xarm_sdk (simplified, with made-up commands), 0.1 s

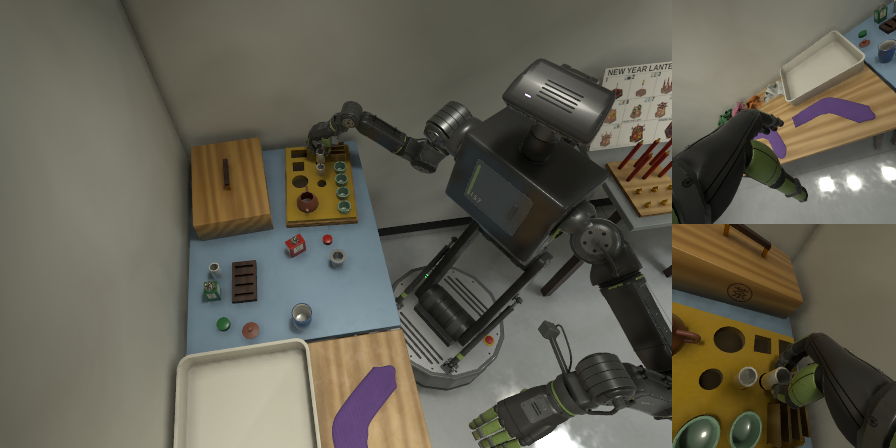R 186 -611 95, 0 0 -100, 54 -84 0, 22, tips 15 26 125, 24 62 125, 6 64 125, -10 42 56, -22 42 51. L 435 337 344, -1 1 -100, -96 29 1, 96, tips 15 12 123, 21 -106 124, 4 -106 125, -13 -107 122, -28 -104 102. Base. Camera 773 257 1236, -33 -43 -84, -80 60 0
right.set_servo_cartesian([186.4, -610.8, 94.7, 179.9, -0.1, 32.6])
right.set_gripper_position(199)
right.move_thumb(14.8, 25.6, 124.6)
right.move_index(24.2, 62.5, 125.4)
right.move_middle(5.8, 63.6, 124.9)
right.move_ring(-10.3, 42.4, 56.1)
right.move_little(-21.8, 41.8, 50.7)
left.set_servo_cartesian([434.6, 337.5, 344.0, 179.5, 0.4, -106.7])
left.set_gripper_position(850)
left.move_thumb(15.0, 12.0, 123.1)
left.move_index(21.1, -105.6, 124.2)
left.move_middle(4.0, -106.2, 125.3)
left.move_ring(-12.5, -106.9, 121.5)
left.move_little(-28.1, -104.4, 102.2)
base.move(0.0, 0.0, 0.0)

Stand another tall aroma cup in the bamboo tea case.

right.set_servo_cartesian([188.3, -613.1, 91.4, 179.8, -0.1, 32.6])
right.set_gripper_position(68)
right.move_thumb(15.8, 40.6, 120.6)
right.move_index(22.2, 52.5, 122.4)
right.move_middle(6.8, 58.6, 122.9)
right.move_ring(-10.1, 42.0, 56.1)
right.move_little(-21.4, 41.6, 50.8)
left.set_servo_cartesian([434.7, 337.5, 344.0, 179.5, 0.4, -106.7])
base.move(0.0, -0.1, 0.0)
